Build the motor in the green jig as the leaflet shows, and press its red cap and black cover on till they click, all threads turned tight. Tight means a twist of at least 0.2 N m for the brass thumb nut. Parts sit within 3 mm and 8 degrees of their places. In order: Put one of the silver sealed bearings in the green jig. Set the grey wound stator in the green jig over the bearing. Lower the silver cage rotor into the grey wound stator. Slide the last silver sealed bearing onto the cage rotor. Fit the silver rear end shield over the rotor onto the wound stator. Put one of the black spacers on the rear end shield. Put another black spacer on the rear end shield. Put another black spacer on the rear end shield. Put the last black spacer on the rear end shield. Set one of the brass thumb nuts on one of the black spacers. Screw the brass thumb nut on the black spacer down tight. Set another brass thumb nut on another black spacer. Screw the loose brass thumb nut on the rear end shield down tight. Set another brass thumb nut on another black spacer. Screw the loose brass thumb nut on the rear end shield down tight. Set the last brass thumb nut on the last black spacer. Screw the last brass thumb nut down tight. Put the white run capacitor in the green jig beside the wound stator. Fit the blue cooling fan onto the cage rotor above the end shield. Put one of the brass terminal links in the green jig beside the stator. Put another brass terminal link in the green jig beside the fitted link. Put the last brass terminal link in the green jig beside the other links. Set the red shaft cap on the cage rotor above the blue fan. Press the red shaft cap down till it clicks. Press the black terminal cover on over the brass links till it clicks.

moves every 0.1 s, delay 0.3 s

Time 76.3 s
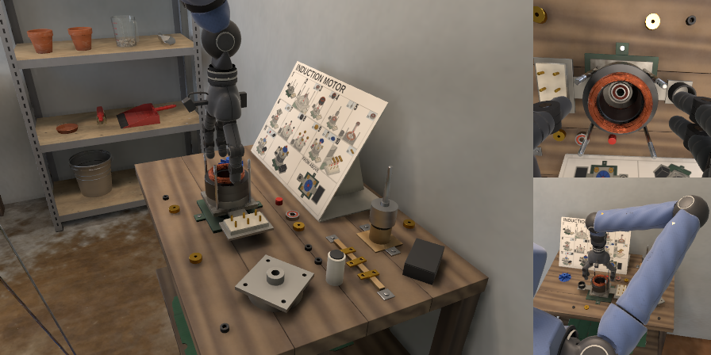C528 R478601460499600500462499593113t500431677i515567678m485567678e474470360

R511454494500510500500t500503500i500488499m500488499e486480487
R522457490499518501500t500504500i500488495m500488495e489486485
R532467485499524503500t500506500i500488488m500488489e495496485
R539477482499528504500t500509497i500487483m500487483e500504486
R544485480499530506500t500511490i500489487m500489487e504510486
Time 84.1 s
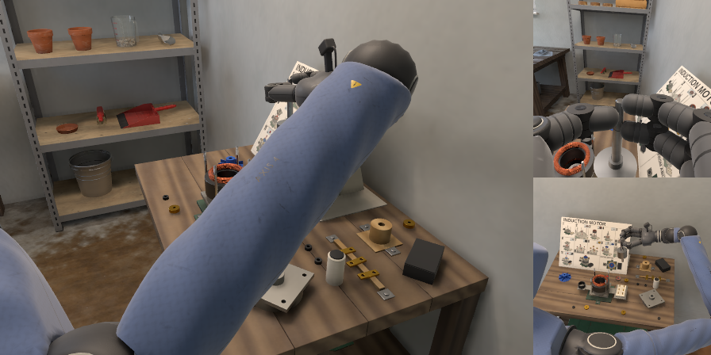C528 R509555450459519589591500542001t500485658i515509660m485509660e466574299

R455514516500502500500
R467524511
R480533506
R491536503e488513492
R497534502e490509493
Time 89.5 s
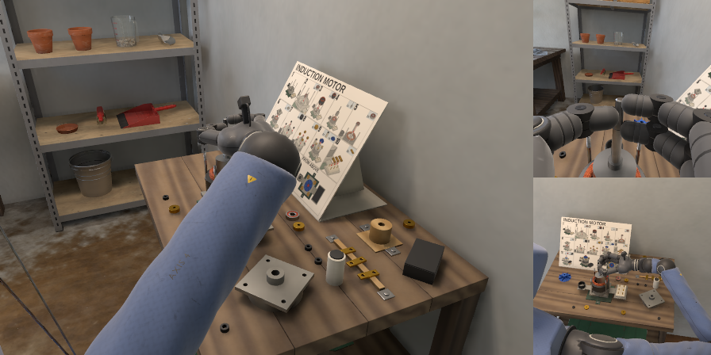C528 R480581461463514592593499537001t500485658i515509659m485509660e451599293

R499505501
R499507500
R500508499
R500498500
hold
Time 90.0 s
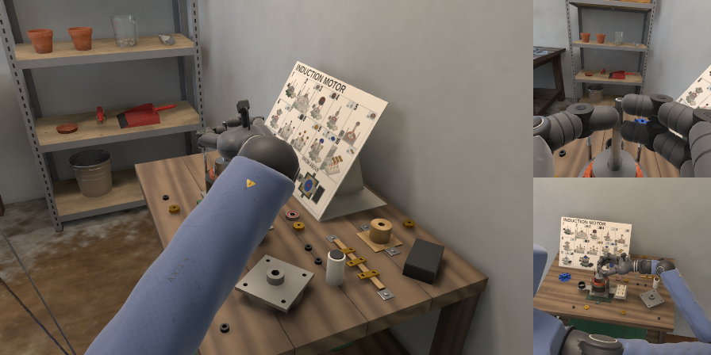C528 R479583461463514592593499537001t500485659i515509659m485509660e451600293

hold
R497496500
hold
hold
R500498499501500499500
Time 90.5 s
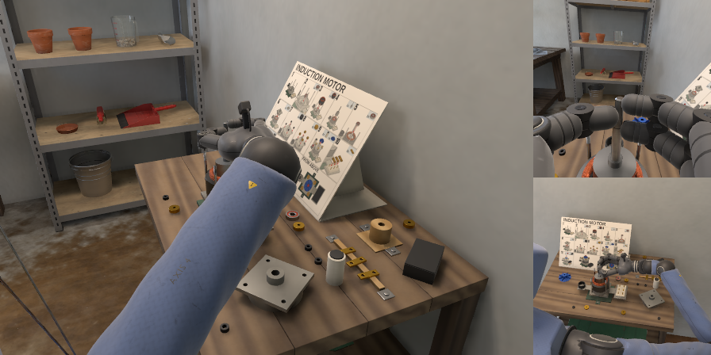C528 R480583461463514592593500537001t500485659i515509659m485509660e451600293

R500499498501501499500
R498500499
R497500500500500500500
R497499500
R497497499
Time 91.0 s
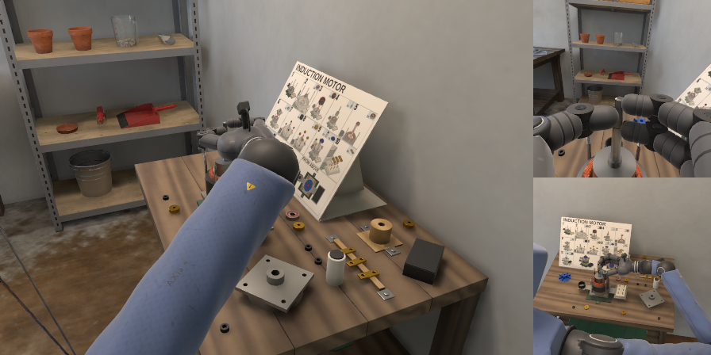C528 R479583461464513592593499537001t500485659i515509659m485509660e450600292

R498497498
R499497498
R500498499
R501498499
R501498500
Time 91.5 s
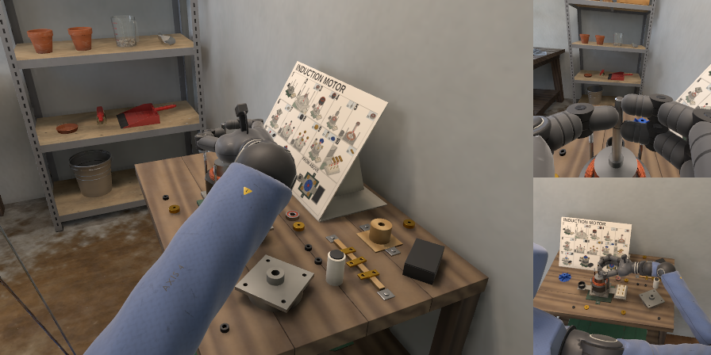C528 R479584460464513592593498537001t500485659i515508659m485509661e449600291

R500498501
Rt500517488
R498497501
hold
hold
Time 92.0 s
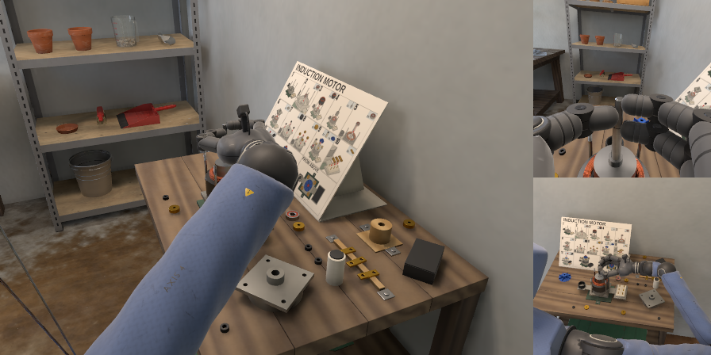C528 R479584460464513592593499537001t500485659i515508659m485509661e449601291

hold
R498499500
R498501500
R499503501
R499503501
R499503500
